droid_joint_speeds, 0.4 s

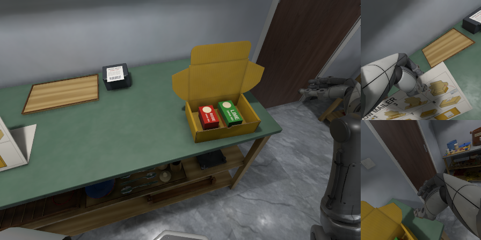R joints 15 22 9 140 18 -87 85, 592 -330 225, 65 59 -48, 67 -74 -1, 37, tips 14 24 134, 25 77 135, 6 78 136, -11 78 131. L joints 78 121 -86 105 96 -60 31, 425 712 248, -19 -10 -98, -86 -46 21, 5, tips 16 -36 134, 25 -58 136, 6 -56 136, -11 -57 132. Torso joints 626. Base. Camera 130 11 560, 64 8 -76, 12 -99 0

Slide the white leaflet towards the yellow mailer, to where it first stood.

[0.00, 0.00, 0.00, 0.00, 0.00, 0.00, 0.00, 0.64, 0.000, 0.000, 0.000, 0.000, 0.000, 0.000, 0.000, 0.000, 0.000, 0.000, 0.000, 0.000, 0.00, 0.00, 0.01, 0.03, -0.02, 0.00, 0.04, 1.00, 0.002, -0.022, -0.004, -0.002, 0.011, -0.003, 0.000, 0.007, -0.002, 0.000, -0.003, -0.001, 0.000, 0.000, 0.000, 0.000]
